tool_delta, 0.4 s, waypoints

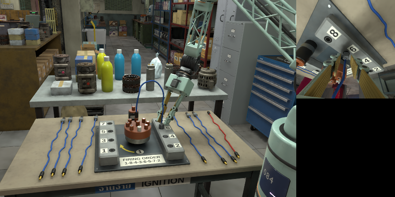R 99 547 1156, -40 82 -41, 75 3 -67, 36. Base. Camera 655, 1 35 94, 100 -3 0

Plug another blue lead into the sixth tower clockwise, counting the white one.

R506513412500500500500 B500500500
